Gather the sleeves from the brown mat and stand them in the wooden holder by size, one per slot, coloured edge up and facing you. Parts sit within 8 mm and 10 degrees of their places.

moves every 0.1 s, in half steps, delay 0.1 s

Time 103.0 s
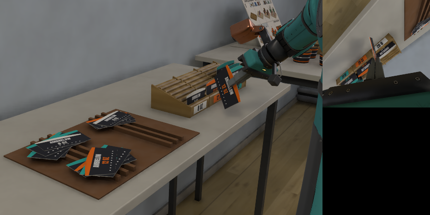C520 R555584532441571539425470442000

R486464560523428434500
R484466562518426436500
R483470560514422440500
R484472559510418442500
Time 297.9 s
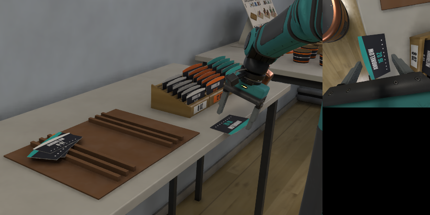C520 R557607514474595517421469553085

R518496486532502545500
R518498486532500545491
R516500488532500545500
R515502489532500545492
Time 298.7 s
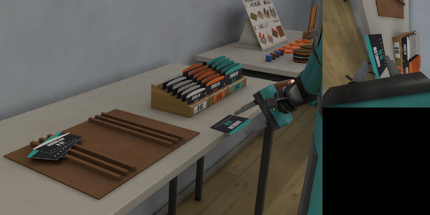C520 R562607510431555547455417531048

R494502503532500545500
R489498509530500544493
R484494512527500538500
R482496511521500530500
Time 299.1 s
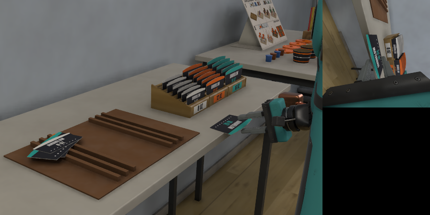C520 R561608511421527554477404515030

R488496508514500521500
R493496502506500511470
hold
hold
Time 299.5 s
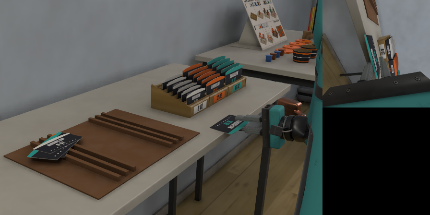C520 R559608513418514556488401508009

hold
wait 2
R500486497
R500472503501500496500
R499446521505498480500
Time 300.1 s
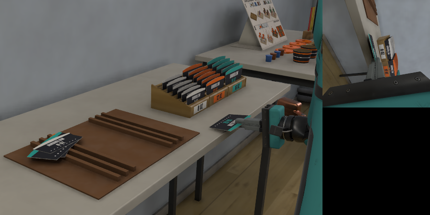C520 R559607512418514556489401508000

R500428544511494458500
R500422562521486438500
R499426572531478422500
R499434575538470418500
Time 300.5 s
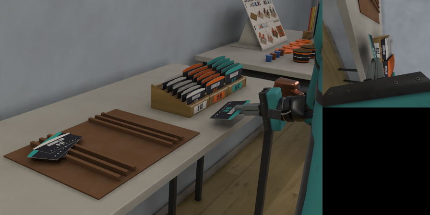C520 R559598518420526554470405502000

R499438578542464416500
R499442581542458419500
R497444586540452420500
R494446589536448425500
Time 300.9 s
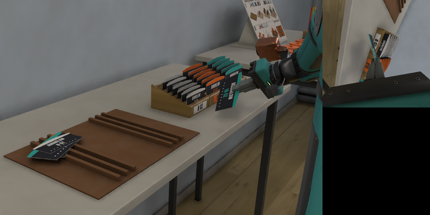C520 R558588532429552548432432473000

R494448592532444426500
R493450594530440429500
R493452597527436432500
R493456597521434435500
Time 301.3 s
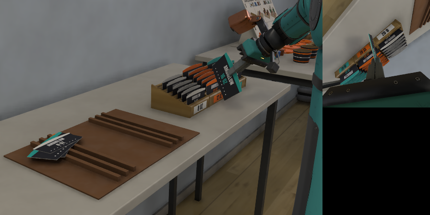C520 R557580547442572539425473440000

R491458598519432438500
R491460598515430443500
R491462595510426444500
R490466594506426449500
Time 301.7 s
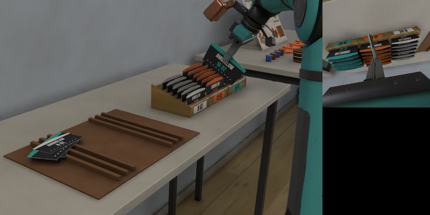C520 R556573564459586528451505413000

R490470591502424450500
R490472588498424455500
R490474585495424458500
R491478581494422462500
